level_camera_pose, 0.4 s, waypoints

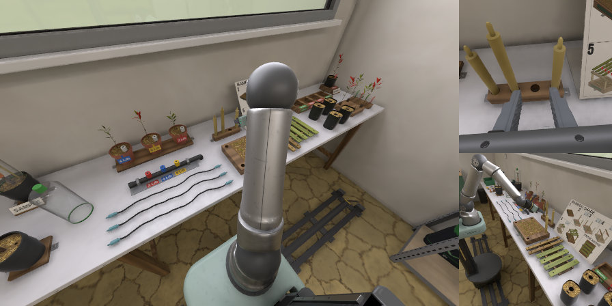R 55 502 721, -43 57 70, 85 0 52, 35. Base. Camera 661, 0 73 69, 100 0 0
R514625430457557570585500552035 B500500500

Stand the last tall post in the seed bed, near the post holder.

R495626434
